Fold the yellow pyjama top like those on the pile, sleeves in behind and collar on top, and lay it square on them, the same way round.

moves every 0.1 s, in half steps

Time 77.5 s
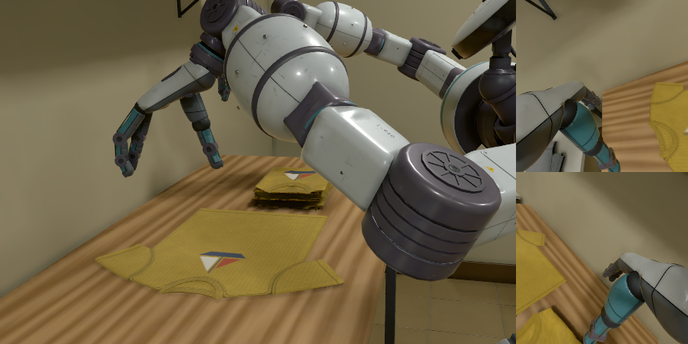C514 R494556675500600500400500500119t521486652i530630654m506630655e624540703 L460558492500600501600500501119t522514652i530370654m506370654e539553403

hold
R499500498 L499500498
R494500495 L498500494 B499499499
R489500488500498500500 L498500487500498500500 B498498497
R487498485 L497500482 B497497495
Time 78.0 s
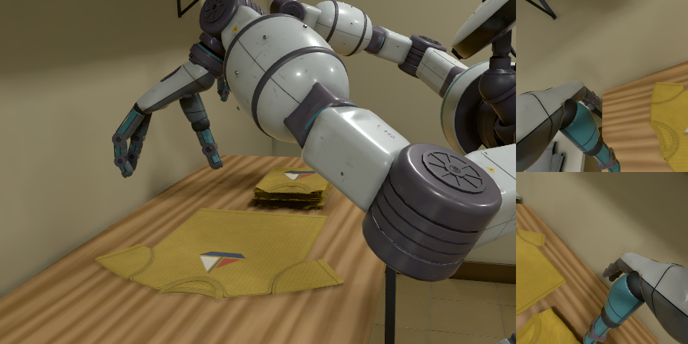C514 R493556675500600500400500500119t521486652i530630654m506630655e624537703 L460558492500600501600500501119t522514652i530370654m506370654e539554403

R483498480500498500500 L497500478500498500500 B496496494
R480500475 L495500472500498500500 B496495493
R474500470500496500500 L495500465500496500500 B495494492
R469500466 L494500460500496500500 B494493491
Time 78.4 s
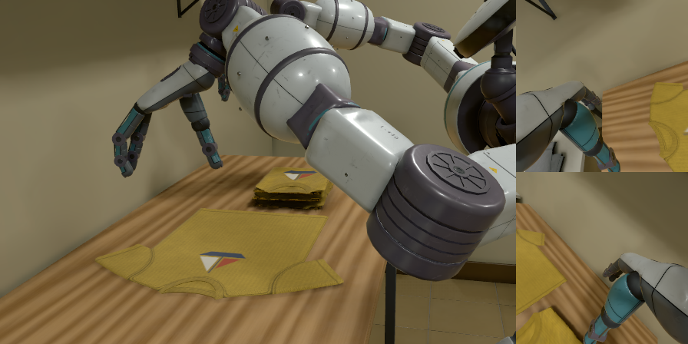C514 R494556675500600500400500500119t521486652i530630654m506630655e627527703 L460558492500600501600500501119t522514652i530370654m506370654e540554404

R465500461498496501500 L492500457500496500500 B493492490
R465500456500496503500 L493498451500496500500 B492492489
R461500454500494503500 L492498450500494500500e525496473 B492491487
R457500449500494500500 L491500442500494500500 B491490486
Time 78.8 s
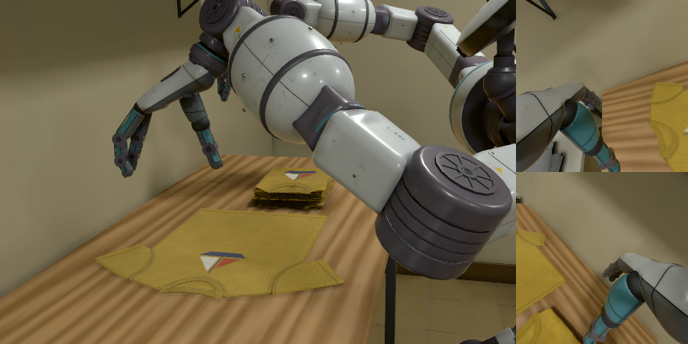C514 R494556675500600500400500500119t521486652i530630654m506630655e630516703 L460558492500600501600500501119t522514652i530370654m506370654e544555407

R452500446500494500500 L489500439500494500500 B491489486
R450500442498494501500 L488502438500494500500 B490489485
R449500441500494503500 L488500435498494501500 B489489484
R449500441501494502500 L489500432498494501500 B489488483
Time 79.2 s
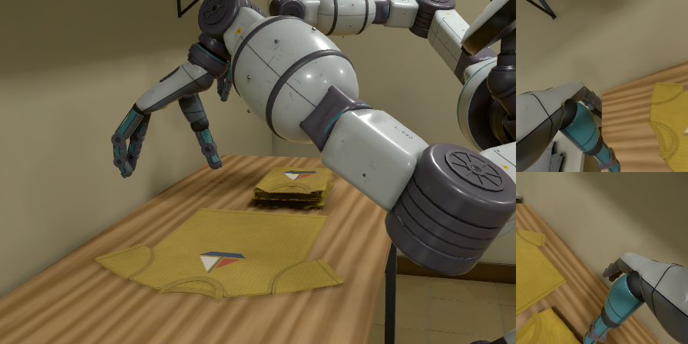C514 R493556675500600500400500500119t521486652i530630654m506630655e630506703 L459559492500600500600500500119t522514652i530370654m506370654e548556410

R448498436498494501500 L489498429500494500500 B489488483
R445500436498494501500 L488500428500494500500e531498468 B489488483
R442502435500494500500 L487502429500492500500 B488488483
R444500434501492502500 L487500426500492500500 B488487483
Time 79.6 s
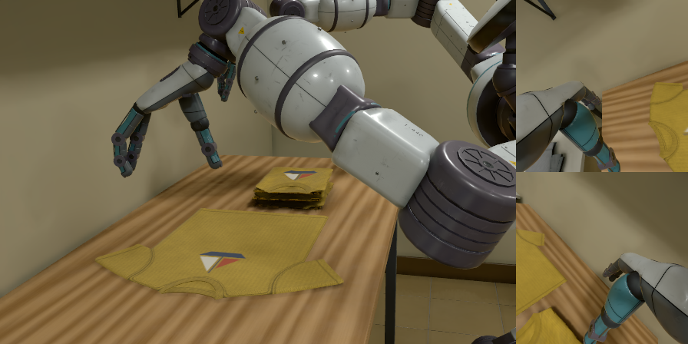C514 R493556675500600500400500500119t521486652i530630654m506630655e630497702 L459558493500600501600500500119t522514652i530370654m506370654e552556415

R445500436500492503500 L488500428500494500500 B488487482
R445500436498494501500 L488498428500494500500 B489487482
R445500436500494500500 L487500429500492500500 B489487482
R445502436500494500500 L487502429500492500500e528498473 B489488483
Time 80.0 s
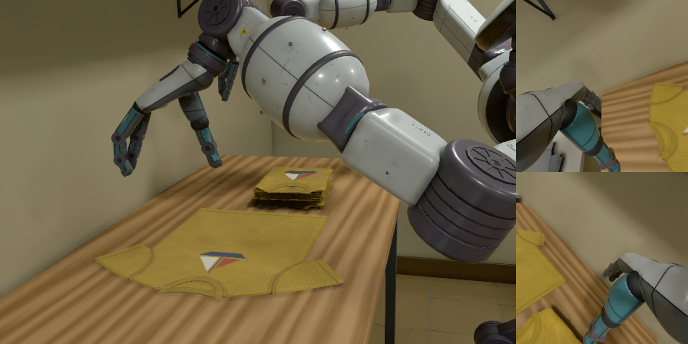C514 R494556676500600500400500501119t521486652i530630654m506630655e631492702 L459558493501600501600499500119t522514652i530370654m506370654e556557420

R446500437498494501500 L488502430498494501500e528496473 B489488484
R449500441498494501500 L489498432500494503500e526498474 B489489484
R450498442500494503500e447486466 L490498436501494502500 B490489484
R453500447501494502500 L490500441500494500500 B490489485
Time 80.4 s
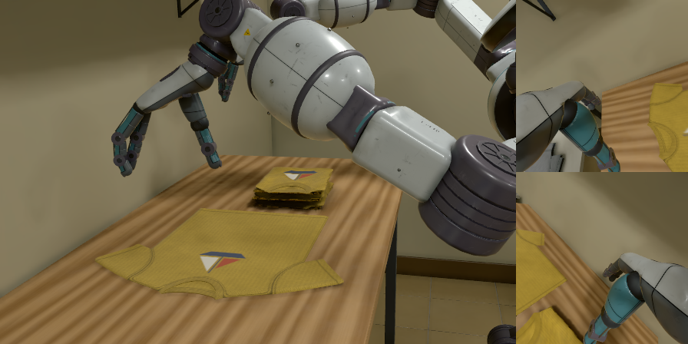C514 R494556676500600499400500501119t521486652i530630654m506630655e631490701 L459558493500600501600500500119t522514652i530370654m506370654e561556424

R456498448501494502500 L489502442500494500500 B491490486
R459504453500494500500 L489504446500496500500 B491491487
R461500454 L490500451500496500500 B492491488
R464500459500496500500 L491500455498496501500 B493492489
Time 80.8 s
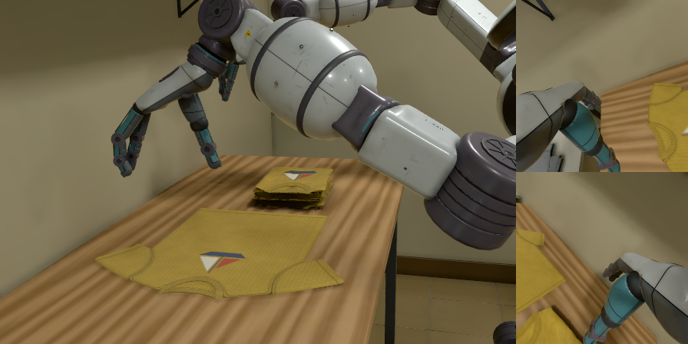C514 R494556676500600500400500501119t521486652i530630654m506630655e631489700 L459559494500600501600500499119t522514652i530370654m506370654e564557429

R469502466500496500500 L494498460498496501500 B494493490
R471500469498496501500 L493500466500496500500 B494494491
R475500471 L494502470500496500500 B495494493
R482500478501498502500 L494502475 B496495494
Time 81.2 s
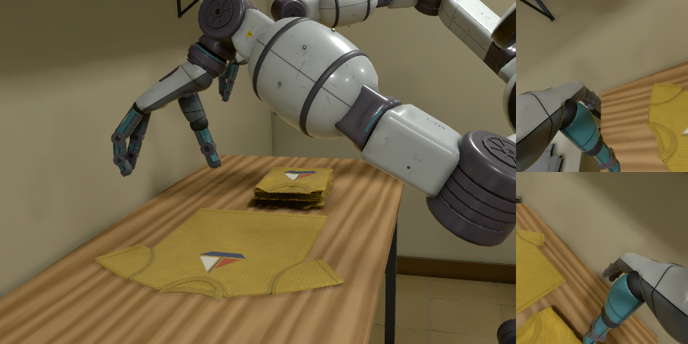C514 R494556677500600499400500501119t521486652i530630654m506630655e632489700 L459558494500600501600500500119t522514652i530370654m506370654e566557432

R486500483 L498500480500498500500 B497497495
R489500488500498500500 L498500487 B498498497
R491500491e492510503 L499500491 B499499498
L498502497
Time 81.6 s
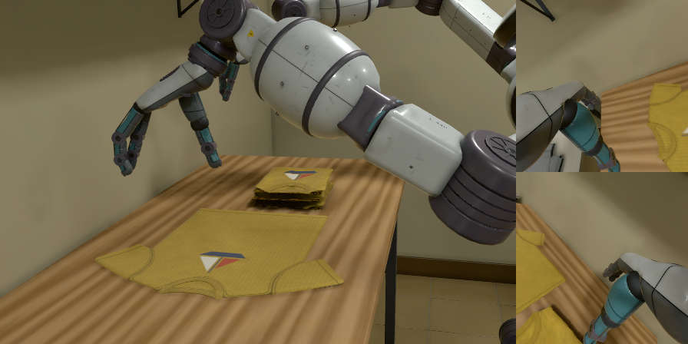C514 R494556676500600500400500501119t521486652i530630654m506630655e632490700 L459558494500600501600500499119t522514652i530370654m506370654e567557433

hold
hold
hold
R500500500
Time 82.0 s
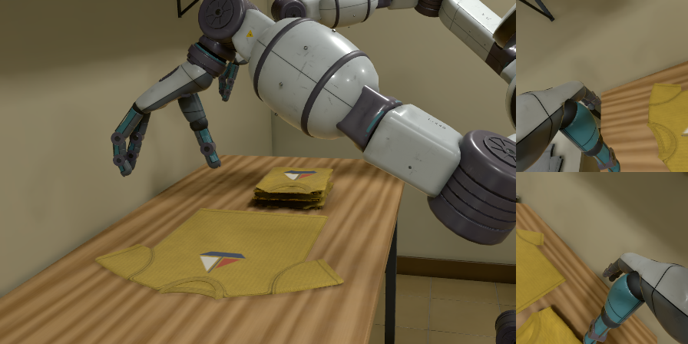C514 R494556677500600500400500501119t521486652i530630654m506630655e632490701 L459558494500600501600500499119t522514652i530370654m506370654e567557433

R500502500 L500502500
Re498496501 Le503494498
R500502500e498490501 Le505488497
Re498486501 L500500500e507484495
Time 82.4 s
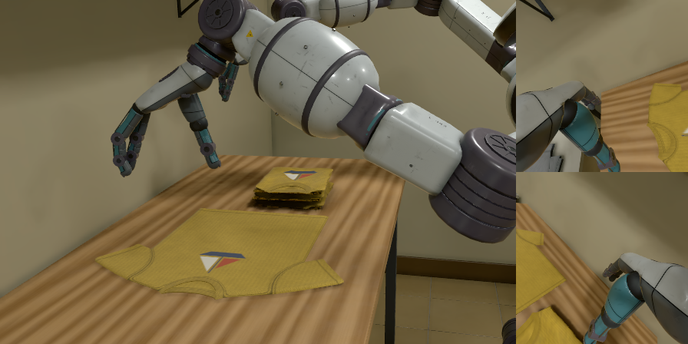C514 R494556677500600500400500501119t521486652i530630654m506630655e632489701 L459558494500600501600500499119t522514652i530370654m506370654e567556433

Re496486501 Le508482494
Re496482501 Le510480493
R498504501e496480501 Le510478493
Re495478503 L500502500e511474492
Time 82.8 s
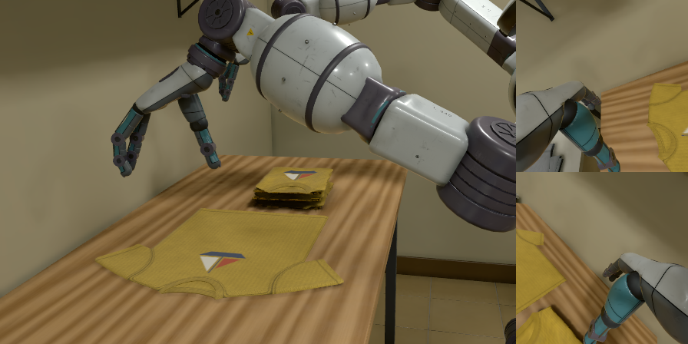C514 R494556677500600500400500501119t521486652i530630654m506630655e631485701 L459559494500600501600500499119t522514652i530370654m506370654e569552432

Re495478503 L500502500e511472492
Re497476502 Le511470492
Re494478502 Le511472492
Re495478503 Le511472492
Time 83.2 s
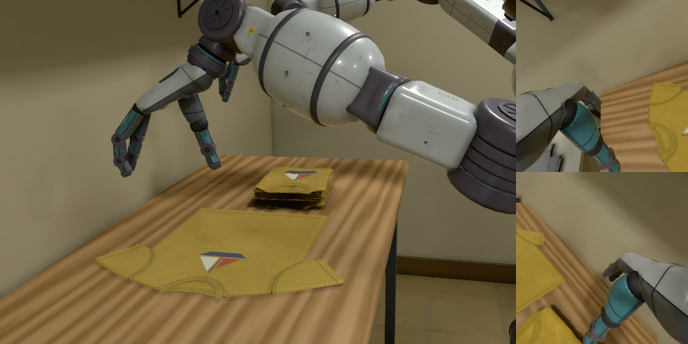C514 R494557677500600500400500501119t521486652i530630654m506630655e630480701 L459559494500600501600500499119t522514652i530370654m506370654e571546430

Re495478503 Le510470493
Re495478503 Le511470495
Re494476502 Le511468495
Re494476502 Le511466495
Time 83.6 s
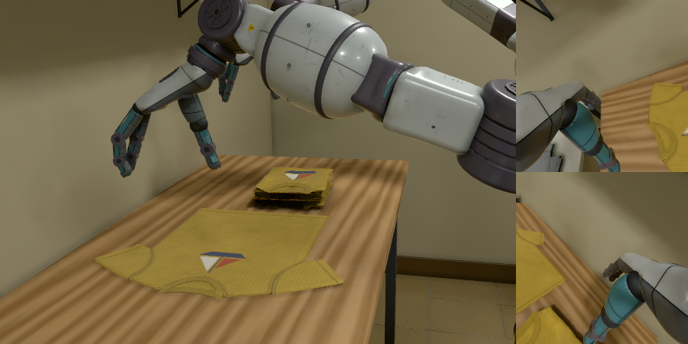C514 R494557677500600500400500501119t521486652i530630654m506630655e629476702 L459559494500600501600500499119t522514652i530370654m506370654e573539429

R500500500e494476502 Le511466495
Re494478502 Le509468496
Re496480501 L500500500e508472497
R500500500e496486501 Le508478497
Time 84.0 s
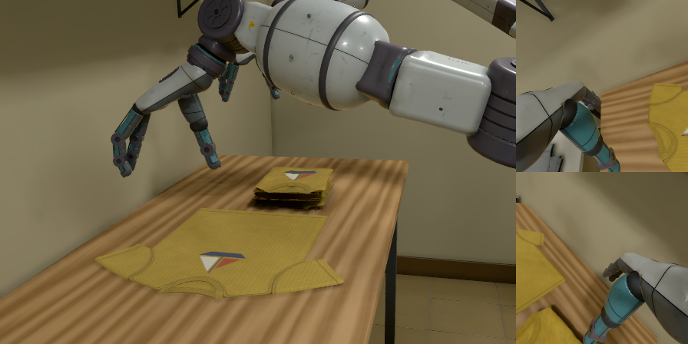C514 R494557677500600500400500501119t521486652i530630654m506630655e628471702 L459559494500600501600500499119t522514652i530370654m506370654e575532428

R500498500e498490501
R500496500e501492502 L500498500
Re500494500 L502498499
hold
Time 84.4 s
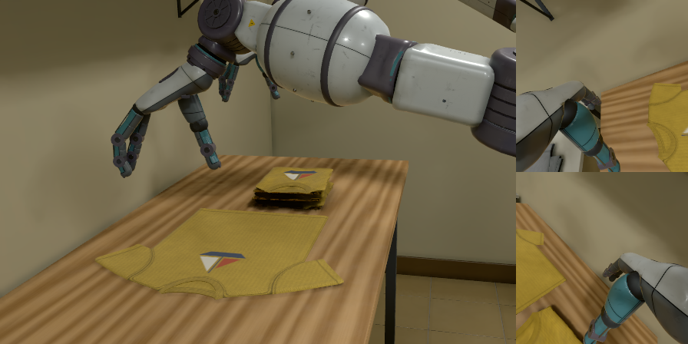C514 R494556677500600500400500501119t521486652i530630654m506630655e627469702 L459559494500600501600500499119t522514652i530370654m506370654e576529428

hold
hold
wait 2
R503496505
R508494511
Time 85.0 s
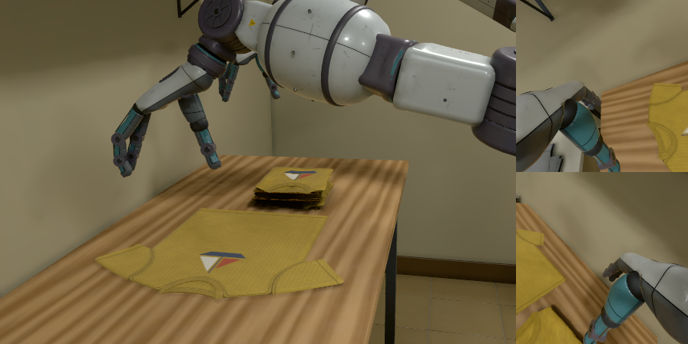C514 R494556677500600500400500501119t521486652i530630654m506630655e627469703 L459559494500600501600500499119t522514652i530370654m506370654e576529428

R515492519501502502500
R521490527
R529488534503502500500
R536488541503502500500
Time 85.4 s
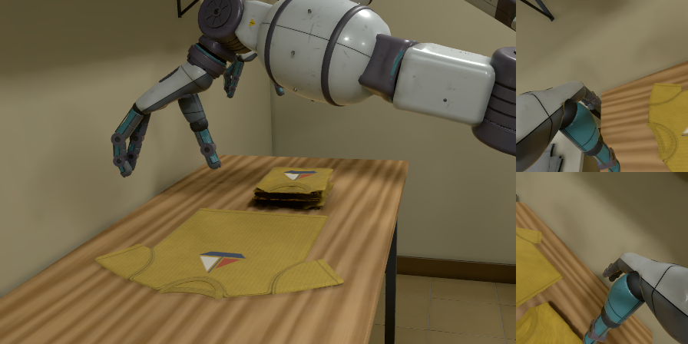C514 R499554682499600501400499502119t521486652i530630654m506630655e633468706 L459559494500600501600500499119t522514652i530370654m506370654e576529428

R542484546
R548482552501502502500
R555484554502504503500
R561484552
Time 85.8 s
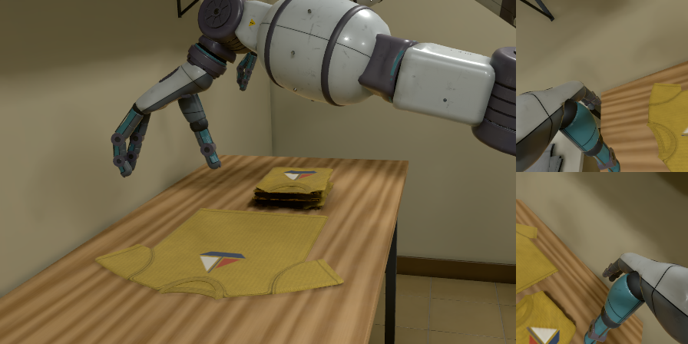C514 R509551693497600502400497504119t521486652i530630654m506630655e645467712 L459559494500600501600500499119t522514652i530370654m506370654e576529428

R567486553502502503500
R571488553
R573490549501502502500
R575494545500502503500
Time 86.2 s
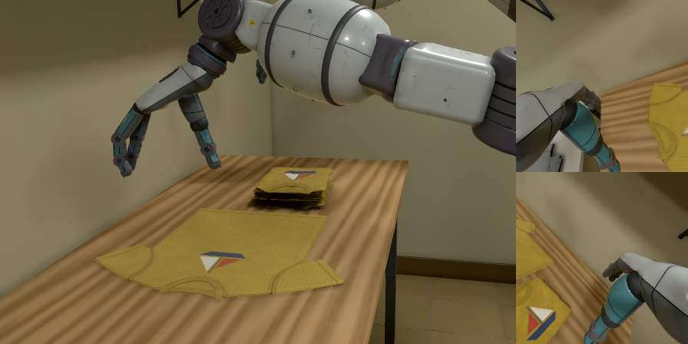C514 R524549704495600504400494505119t521486652i530630654m506630655e662468719 L459558494500600501600500499119t522514652i530370654m506370654e576529428

R578496538500502503500
R579500533500502503500
R577502522499500506500
R574508514497498507500
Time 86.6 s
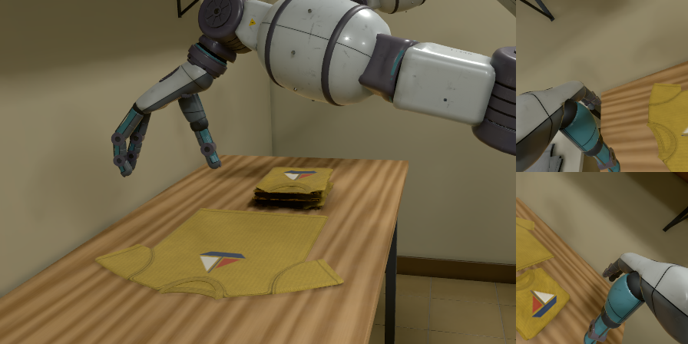C514 R540548711490599503401490506119t521486652i530630654m506630655e682475726 L459558494500600501600500499119t522514652i530370654m506370654e576529428

R571510507496498505500
R568512499495498506500
R562512491495496506500
R556512483496494508500
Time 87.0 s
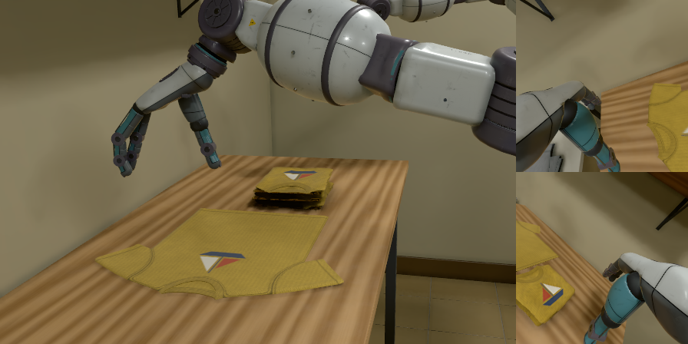C514 R554551710485599500401485505119t521486652i530630654m506630655e700487731 L459558494500600501600500499119t522514652i530370654m506370654e576529428

R552514476496494508500
R545514471494494509500
R539512465494494509500e551564506
R534510461494492509500
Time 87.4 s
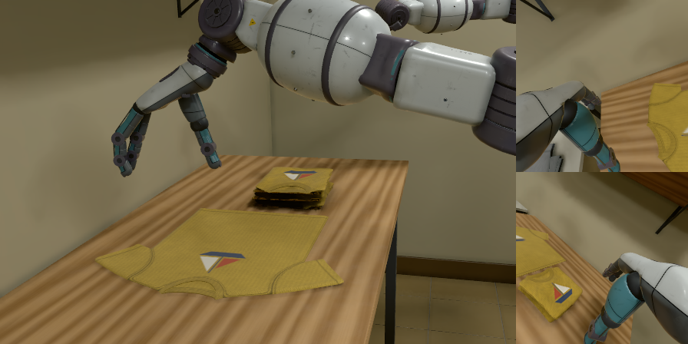C514 R564553704478597496403478501119t521486652i530630654m506630655e713503733 L459558494500600501600500499119t522514652i530370654m506370654e576529428

R529506458495492511500
R525506458495492511500
R520504459496492508500
R518502460496494508500
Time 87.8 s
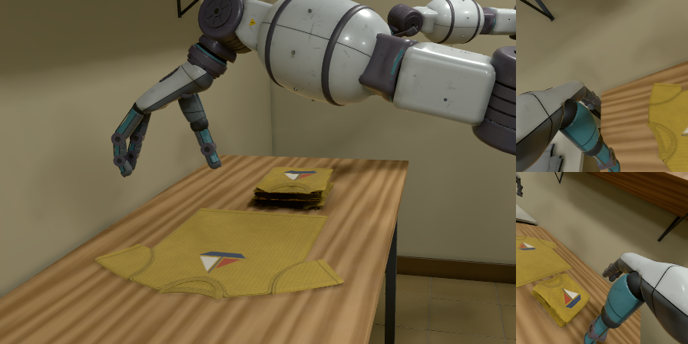C514 R569554695471595492405470496119t521486652i530630654m506630655e719518733 L459558494500600501600500499119t522514652i530370654m506370654e576529428

R514502461496494508500
R512500465496494508500
R511498470497494507500
R509498474499496506500e508536497
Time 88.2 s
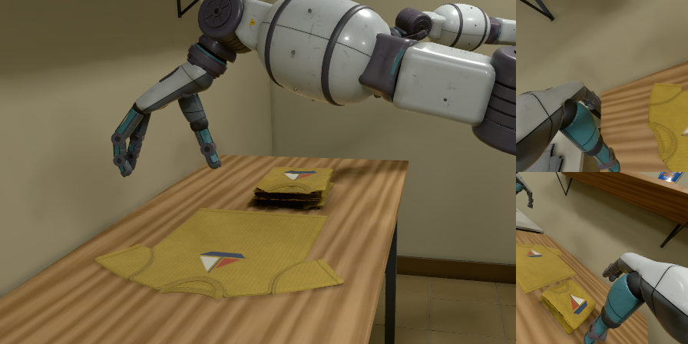C514 R572554687465593488407464493119t521486652i530630654m506630655e722527733 L459558494500600501600500499119t522514652i530370654m506370654e576529428

R505498479498496504500e504530499
R502498486
R501500492498498501500
hold
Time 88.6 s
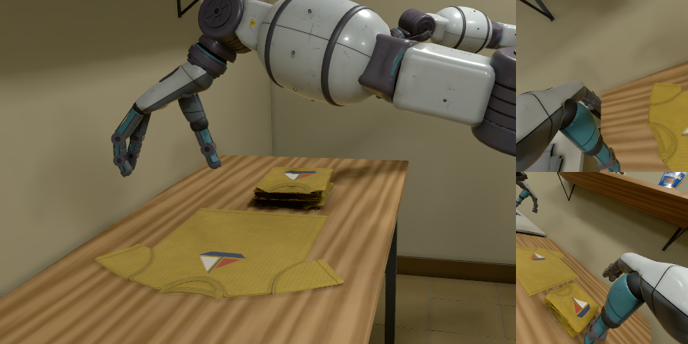C514 R572554684464592487408462491119t521486652i530630654m506630655e722531733 L459558494500600501600500499119t522514652i530370654m506370654e576529428

hold
hold
hold
R501502502
R500504503500502500500
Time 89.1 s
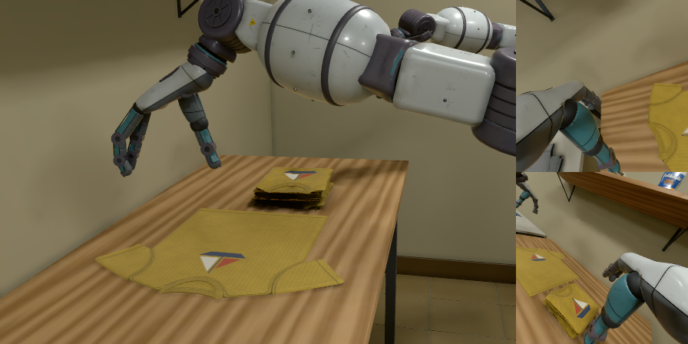C514 R572554684463592487408462491119t521486652i530630654m506630655e723532733 L459558494500600501600500499119t522514652i530370654m506370654e576529428

R499508506499504498500
R499510508496504498500e499514498
R500512510496504498500e500524497
R498516511496506498500e499526498
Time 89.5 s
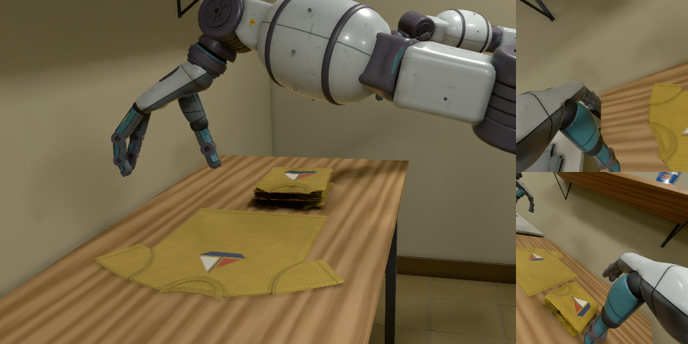C514 R572555685464592486407463495119t521486652i530630654m506630655e723534732 L459558494500600501600500499119t522514652i530370654m506370654e576529428

R498522511494508495500e497528500
R498520511492508496500e495532496
R495522511492508496500e495532496
R495530511493508493500e492532499
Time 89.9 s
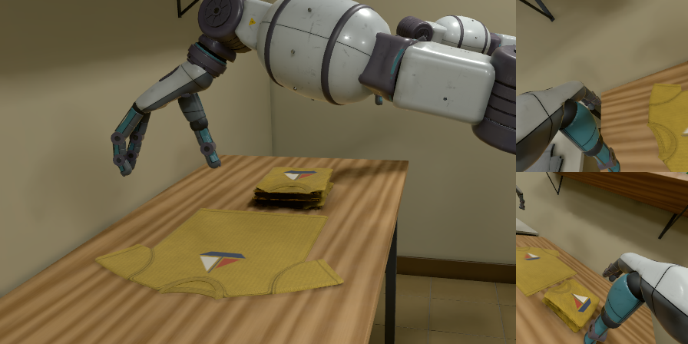C514 R572560687466593483406466502119t521486652i530630654m506630655e722541732 L459558494500600501600500499119t522514652i530370654m506370654e576529428

R492530510491508494500e488540496
R490532507491510494500e485544496
R487534502490510492500e480542497
R486538498490508492500e477546494
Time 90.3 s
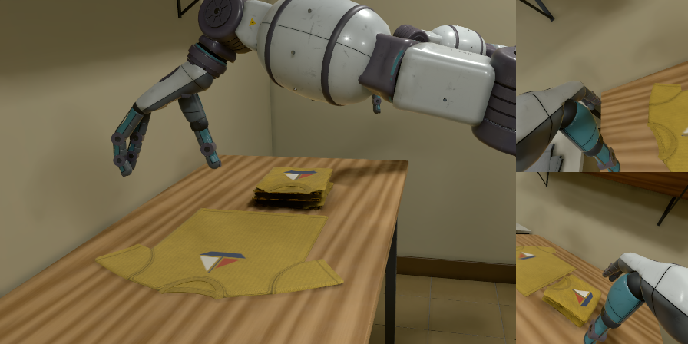C514 R570567689470593478405472510119t521486652i530630654m506630655e719550731 L459559494500600501600500499119t522514652i530370654m506370654e576529428

R482538495490508492500e474548494
R480542492489508491500
R475540486489508491500
R472540478490508490500
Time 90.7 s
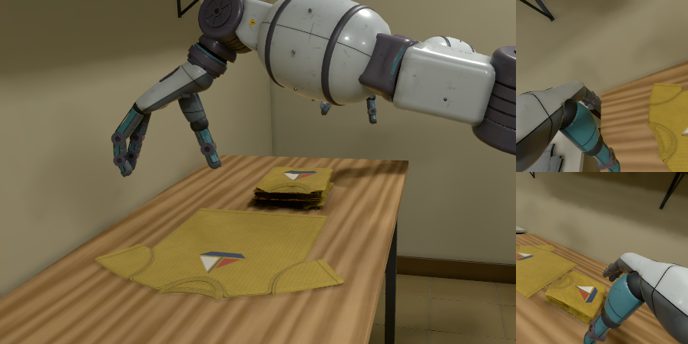C514 R566576686474592472404479518119t521486652i530630654m506630655e712560730 L459558494500600501600500499119t522514652i530370654m506370654e576529428

R469540473490508490500e451546493
R465538468490506490500e447538493
R464536462493504490500e440538491
R462534456493504490500e433538488
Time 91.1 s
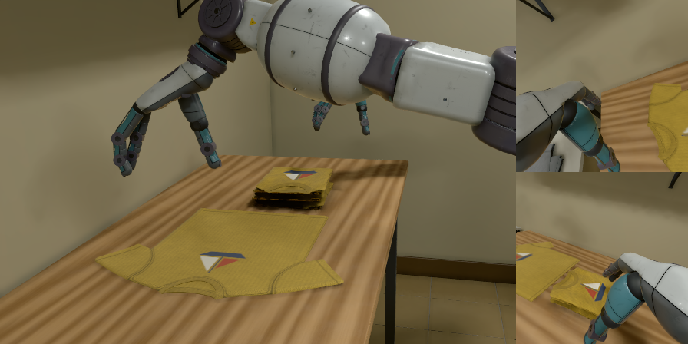C514 R559584679480592466403488523119t521486652i530630654m506630655e700569728 L459558494500600501600500499119t522514652i530370654m506370654e576529428

R458532451495504489500e429534489
R457528445495502489500e426528488
R456524441498502490500e423522488
R456520438499500491500e420516487
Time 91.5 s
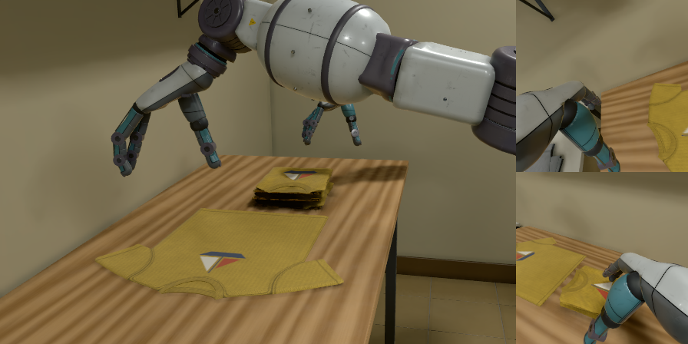C514 R550590668487592463403497526119t521486652i530630654m506630655e684576725 L459558494500600501600500499119t522514652i530370654m506370654e576529428

R458518437500500490500e418512484
R458514437503500490500e415506484
R458510437504500492500e415500484
R460510435506500491500e417496483
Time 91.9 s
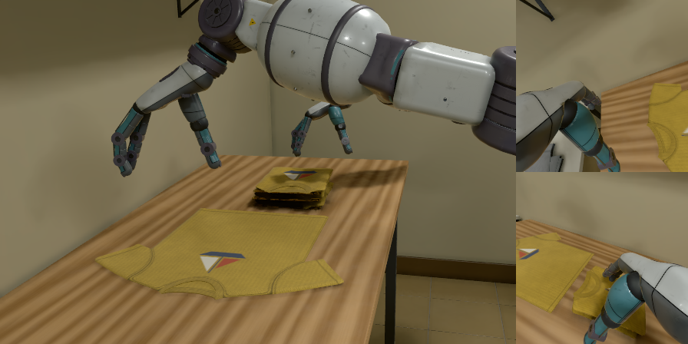C514 R541594654494593464403504525119t521486652i530630654m506630655e666577722 L459559494500600501600500499119t522514652i530370654m506370654e576529428

R462506436507500493500e417490480
R465502439510500493500e419484481
R469502441511500495500e420480480
R468496444512502496500e425476480
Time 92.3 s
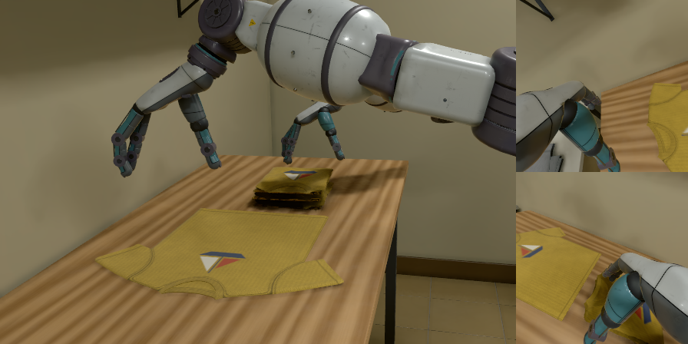C514 R534595641499596471404507526119t521486652i530630654m506630655e649574718 L459559494500600501600500499119t522514652i530370654m506370654e576529428

R470496447512502496500e428472477
R473496451512500496500e432470479 L500500500
R476496456513500498500e436470479
R478494462514502500500e442468480
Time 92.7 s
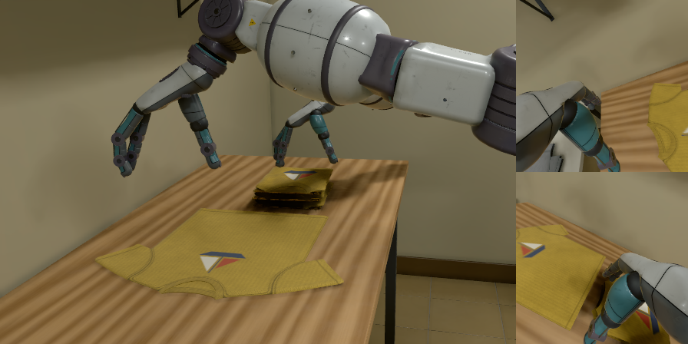C514 R528594631502598480404507527119t521486652i530630654m506630655e634568713 L459559494500600501600500499119t522514652i530370654m506370654e576529428

R480490465514502500500e446466479
R483492468514502500500e450468481
R485492472513502501500e456470482
R486494476511502502500e461472483
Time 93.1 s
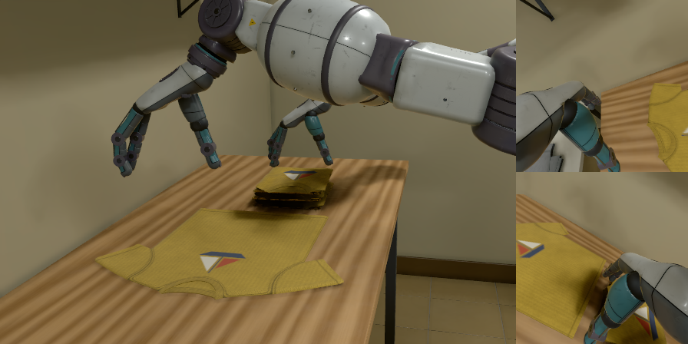C514 R524593624502599490405504529119t521486652i530630654m506630655e623561709 L459559494500600501600500499119t522514652i530370654m506370654e576529428

R486492480510502500500e467472484
R489494484510500500500e471476486
R491492487508500501500e475478488
R493496490506502501500e481482491
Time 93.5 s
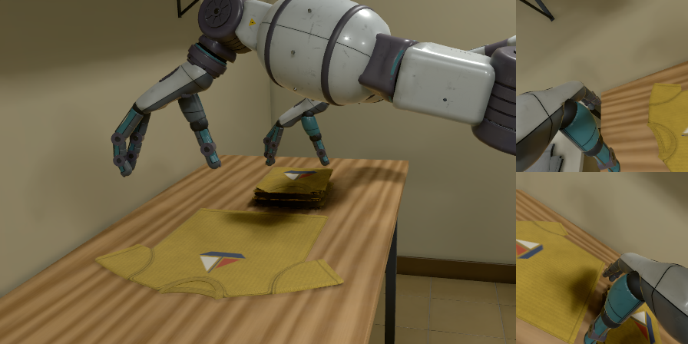C514 R522591621501600497405502531119t521486652i530630654m506630655e617556706 L459559494500600501600500499119t522514652i530370654m506370654e576529428

R494494492506502501500e484484491
R495496493e488490494
R498500497503500500500e493494497
hold
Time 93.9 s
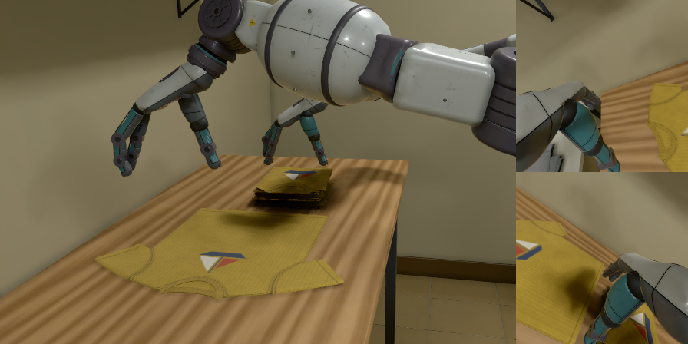C514 R520591620500600500405500531119t521486652i530630654m506630655e614554705 L459559494500600501600500499119t522514652i530370654m506370654e576529428

hold
hold
R500502500t500502501i500498501m500497500 L506506505t500498501i500502501m500503500
R500506500t500506501i500494501m500494500 L512514511500502500500t500494501i500506501m500506500
